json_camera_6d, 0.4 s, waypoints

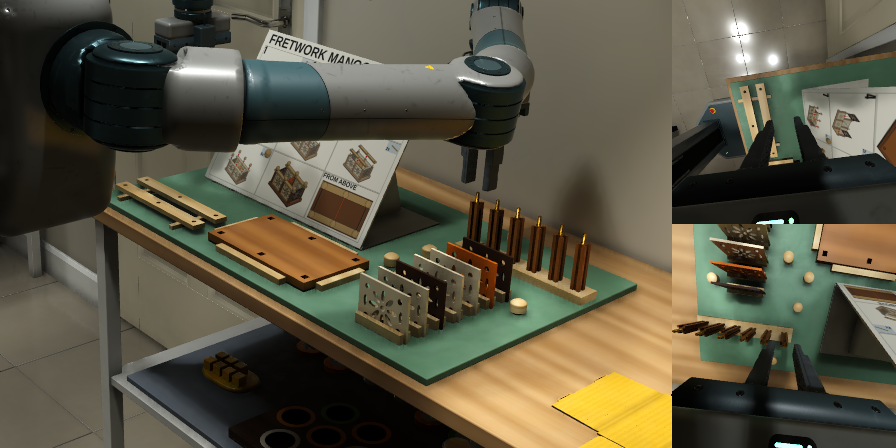R 229 -73 1792, -5 92 38, -67 -31 68, 34. L -252 -200 1975, -5 92 38, 74 -22 63, 38. Camera 747, 5 -92 -38
{"right": {"position": [0.229, -0.073, 1.792], "rotation": [-0.743, 0.221, -0.632, -0.667, -0.315, 0.675], "gripper": 0.034}, "left": {"position": [-0.252, -0.200, 1.975], "rotation": [-0.668, -0.314, 0.675, 0.743, -0.223, 0.631], "gripper": 0.038}}

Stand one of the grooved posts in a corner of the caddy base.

{"right": {"position": [0.227, -0.019, 1.815], "rotation": [-0.738, 0.230, -0.635, -0.674, -0.311, 0.670], "gripper": 0.034}, "left": {"position": [-0.252, -0.200, 1.975], "rotation": [-0.667, -0.314, 0.675, 0.743, -0.223, 0.631], "gripper": 0.038}}
